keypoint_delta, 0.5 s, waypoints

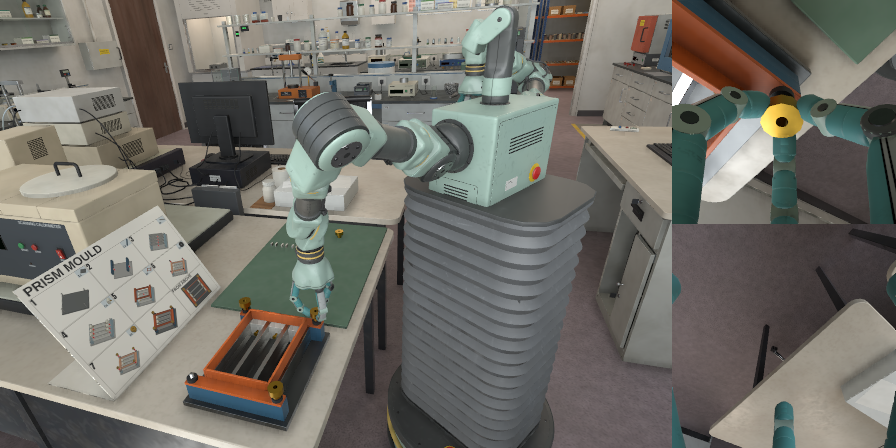R 442 319 1380, 0 100 0, -99 0 12, 142, tips 0 -82 147, 71 41 147, -71 41 147. L -81 599 750, 0 100 0, 61 0 79, 21, tips 0 18 145, 18 -9 145, -15 -8 145. Base. Camera 692, -3 44 90, 100 6 0

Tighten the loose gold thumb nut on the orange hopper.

R500500500499500500499500500 L499499499500501471498500529t500473483i467523472m535514474 B500500500
